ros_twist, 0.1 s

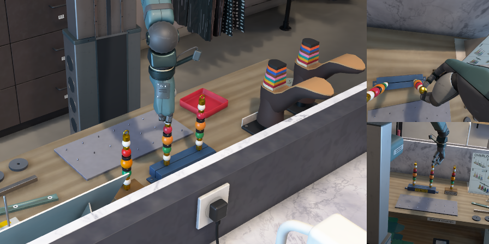R 659 -147 197, -49 34 -80, 66 -45 -60, 4, tips 10 32 124, 18 57 124, 6 45 62. Base. Camera 1837 -828 1048, -72 44 -54, 51 86 4

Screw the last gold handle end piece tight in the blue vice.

twist: {linear: {x: -0.004, y: 0.002, z: 0.000}, angular: {x: 0.00, y: 0.00, z: 0.00}}
gripper: {position: 0.007}
thumb: {thumb_x: -0.011, thumb_y: -0.038, thumb_z: 0.006}
index: {index_x: 0.001, index_y: 0.032, index_z: 0.006}
middle: {middle_x: 0.000, middle_y: 0.000, middle_z: 0.000}
cmd_vel: {linear: {x: 0.000, y: 0.000}, angular: {z: 0.00}}
